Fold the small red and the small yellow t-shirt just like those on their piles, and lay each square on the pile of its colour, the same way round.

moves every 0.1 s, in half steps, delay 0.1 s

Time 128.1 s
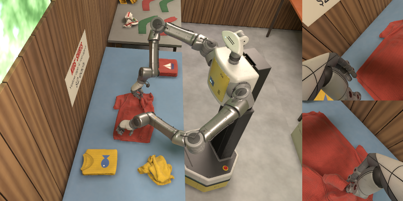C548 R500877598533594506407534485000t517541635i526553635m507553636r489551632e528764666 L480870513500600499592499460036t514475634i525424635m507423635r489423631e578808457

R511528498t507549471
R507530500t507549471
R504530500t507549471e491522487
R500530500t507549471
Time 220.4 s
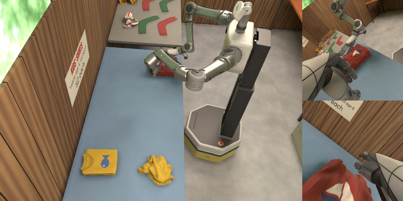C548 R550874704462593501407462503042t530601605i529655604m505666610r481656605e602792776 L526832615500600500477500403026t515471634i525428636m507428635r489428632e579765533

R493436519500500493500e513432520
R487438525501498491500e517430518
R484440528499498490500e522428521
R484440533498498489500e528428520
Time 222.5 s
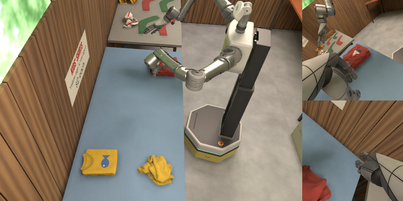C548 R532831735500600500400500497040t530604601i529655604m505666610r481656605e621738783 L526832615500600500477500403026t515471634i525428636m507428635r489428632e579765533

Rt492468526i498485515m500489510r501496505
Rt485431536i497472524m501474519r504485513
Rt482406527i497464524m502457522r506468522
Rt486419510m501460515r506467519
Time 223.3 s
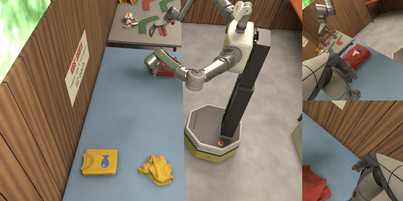C548 R532832735500600500400500497101t509494634i525608636m506613635r488617630e621738783 L526832615500600500477500403026t515471634i525428636m507428635r489428632e579765533

R502502504t501505500i500500499m500495500r500493501
R501508506t501509500i500497499m500492500r500491500
R499514509t502510500i500494499m500490500r500490500
R500520512t502510500i500495499m500489500r500490500
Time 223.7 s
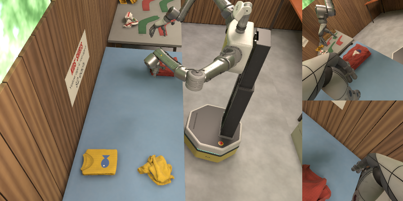C548 R532833735500600500400500497094t510497634i524606637m506608635r488609631e621738783 L526832615500600500477500403026t515471634i525428636m507428635r489428632e579765533

R500526514t502510500i500494499m500489500r500489500
R499530516t502511500i500492500m500489500r500489500
R498532515500502500500t502511500i500490500m500489500r500489500
R498532515t502511500i500489500m500489500r500489500
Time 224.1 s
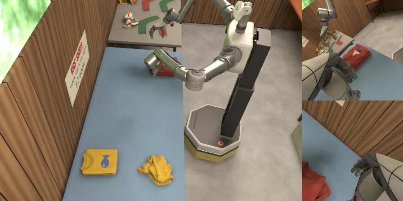C548 R531838738500600500400500497071t512509634i524597636m506595635r489595631e620743785 L526832615500600500477500403026t515471634i525428636m507428635r489428632e579765533

R498534515t502510500i500489500m500489500r500489500
R498534515499502502500t501509500i500489500m500489500r500489500
R499534513t501508501i500489500m500489500r500489500
R500534514t501508501i500489500m500489500r500489500e489528502
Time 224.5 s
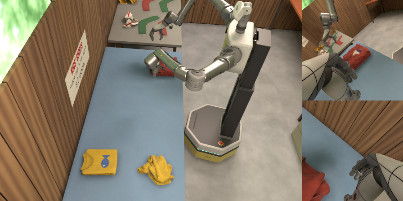C548 R530847742500600500400500498042t514523634i524582636m506579635r489580631e618751787 L526832615500600500477500403026t515471634i525428636m507428635r489428632e579765533

R500534512t501509500i500489500m500495500r500495500
R498534511502502501500t501504500i500494500m500495500r500495500
R500536512m500499500
R499536509499502502500t501508498i500495499m500496499
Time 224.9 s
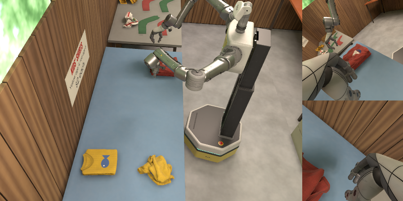C548 R529855744500600501400500499024t515531634i524571636m506571635r489571631e617758788 L526832615500600500477500403026t515471634i525428636m507428635r489428632e579765533

R500534507499502502500t500500499i500498500m500499500
R499534509500504500500t500504499i500497499m500498499
R499536509500504500500t501512497i499493498m500496499
R500536507499504502500t500499501i500501500m501500500
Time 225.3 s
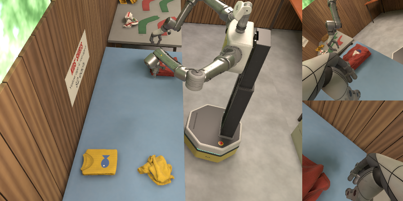C548 R528863746500600500400500501018t516534633i524567635m506568635r489570631e615765789 L526832615500600500477500403026t515471634i525428636m507428635r489428632e579764533

R500534507499504502500t500503499i500498500m500499500e487530494
R501536506500504500500t499492502i501505501m500502501e489530495
R500536504500504500500e489534495
R501536503
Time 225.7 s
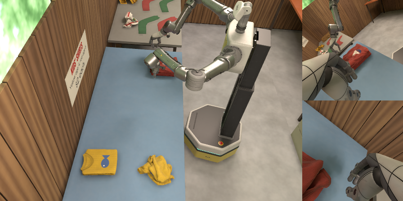C548 R528871747500600500400500504015t516536633i525567635m506568635r489570631e614772789 L526832615500600500477500403026t515471634i525428636m507428635r489428632e579765533

R502536501
R503536499
R503532499
R502526497
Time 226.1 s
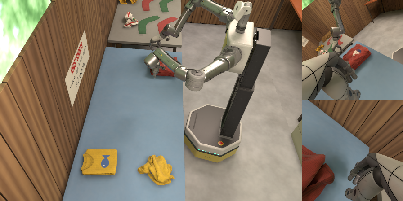C548 R528880747500600500400500505019t516533634i525569635m506568635r489570631e613779789 L526832615500600500477500403026t515471634i525428636m507428635r489428632e579765533

R502518494
R503514495
R502506494
R500500488
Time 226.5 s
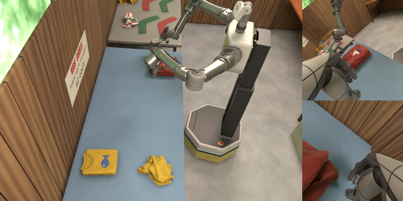C548 R528884746500600500400500505019t516533634i525569635m506568635r489570631e612782788 L526832615500600500477500403026t515471634i525428636m507428635r489428632e579765533

R501498487
R502498485
R501500484
R501500484e484500488
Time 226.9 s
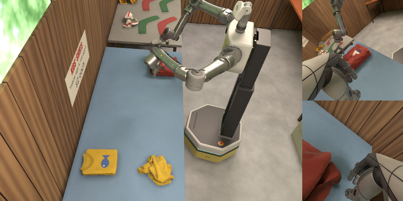C548 R527884743500600500400500505019t516533634i525569635m506568635r489570631e611783787 L526832615500600500477500403026t515471634i525428636m507428635r489428632e579765533

R502498485 Le494500506
R502496485
R501496487
R501502487
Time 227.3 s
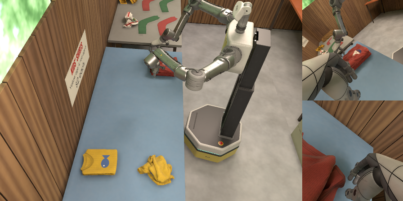C548 R527884740500600500400500505019t516533634i525569635m506568635r489570631e609782785 L526832615500600500477500403026t515471634i525428636m507428635r489428632e579764533

R501498484
R501498484
R501498484
R501498487
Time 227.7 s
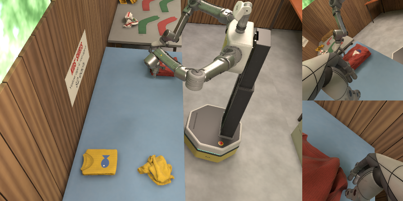C548 R527884737500600500400500505019t516533634i525569635m506568635r489570631e608783784 L526832615500600500477500403026t515471634i525428636m507428635r489428632e579764533

R503498492
hold
R503498499
hold
hold
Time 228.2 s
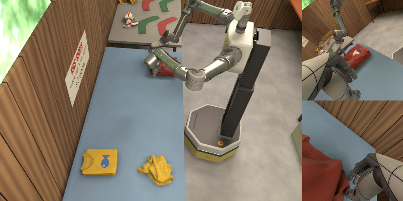C548 R527884734500600500400500505019t516533634i525569635m506568635r489570631e607783783 L526832615500600500477500403026t515471634i525428636m507428635r489428632e579764533

R503496507
R504492517
R504484524
R504472524
R503458518
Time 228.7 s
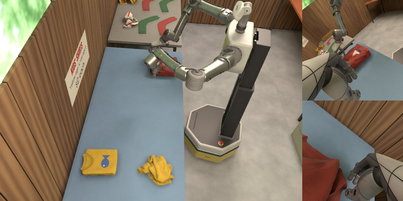C548 R527882738500600500400500505019t516533634i525569635m506568635r489570631e609780785 L526832615500600500477500403026t515471634i525428636m507428635r489428632e579764533

R501444513
R504438505e504446500
R503436502t500498500i500501500m500502500r500501500e502446497
R501438498e502450494
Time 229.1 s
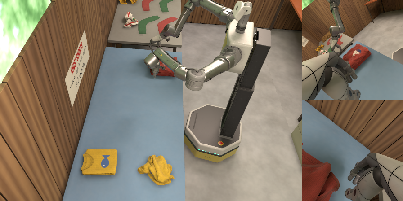C548 R527870740500600500400500505019t516533634i525569635m506568635r489570631e612769787 L526832615500600500477500403026t515471634i525428636m507428635r489428632e579764533

R499440494e499452490
R498440489t500498500i500503500m500503500r500503500e497452486
R497440482i500502500m500501500r500502500e493452481
R497442479t499496500i500505500m500504500r500505500
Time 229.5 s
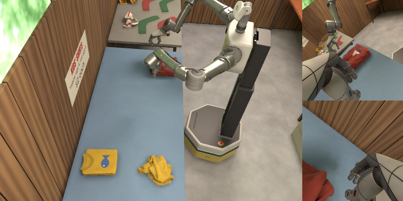C548 R527858739500600500400500505023t515531634i525570635m506570635r489571631e612761786 L526832615500600500477500403026t515471634i525428636m507428635r489428632e579764533

R495444475t500499500i500501500m500501500r500501500
R495450475t499496500i500504500m500504500r500504500
R495458478t500499500i500501500m500501500r500501500
R496468483t499496500i500504500m500504500r500504500
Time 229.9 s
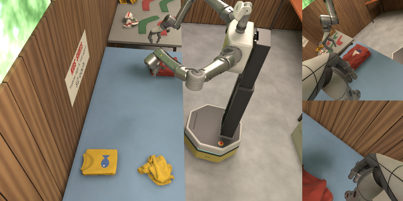C548 R525845733500600500400500505031t515527634i525575635m506574635r489575631e612751781 L526832615500600500477500403026t515471634i525428636m507428635r489428632e579764533

R499478487t499496500i500503500m500504500r500503500
R502486494r500503500
hold
R502498501
